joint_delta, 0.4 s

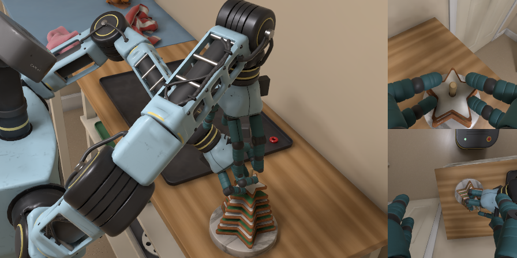R joints -17 145 50 75 140 -115 -60, 400 -260 369, 0 0 -100, 0 100 0, 112, tips 19 -66 131, 19 66 131, -19 66 131, -19 -66 131. L joints 120 2 -103 91 -105 54 -20, 514 -171 161, 62 -40 -67, -54 -84 1, 25, tips 19 22 109, 19 -19 109, -19 -27 113, -19 28 113. Torso joints 553. Base. Camera 73 -852 912, 31 73 -61, 93 -37 4

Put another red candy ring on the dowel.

R498501500498500500499500 L542636503635538524489518t500508505i500488504m500498501r500502501 B500500500
